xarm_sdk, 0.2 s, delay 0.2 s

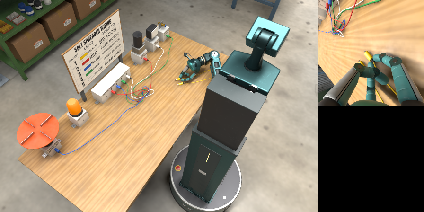R 244 411 18, -59 41 -69, 57 -39 -72, 22, tips 0 30 107, 13 7 152, -12 7 152. Base. Camera -764 -92 1320, 47 32 -83, 56 -83 0
arm.set_servo_cartesian([243.6, 411.1, 17.9, -133.8, -0.4, 55.3])
arm.set_gripper_position(129)
arm.move_thumb(0.0, 29.7, 106.5)
arm.move_index(12.7, 7.3, 151.9)
arm.move_middle(-12.3, 7.1, 151.9)
base.move(0.0, 0.0, 0.0)

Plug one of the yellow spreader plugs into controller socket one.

arm.set_servo_cartesian([243.1, 411.0, 13.8, -134.0, -0.1, 55.3])
arm.set_gripper_position(15)
arm.move_thumb(0.0, 29.8, 107.2)
arm.move_index(-0.3, 0.6, 144.5)
arm.move_middle(0.1, 0.1, 145.8)
